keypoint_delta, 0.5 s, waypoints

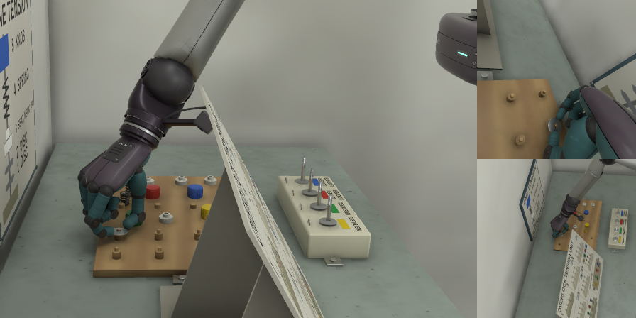R -152 417 920, 0 100 0, -62 0 -79, 11, tips 17 27 106, 18 63 107, 6 43 71, -10 40 63, -21 40 58. Base. Camera 423, 2 30 95, 100 -5 0

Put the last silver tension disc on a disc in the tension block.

R505467503493500492506500510t500504499i501495499m501500495r500500496l500500496 B500500500
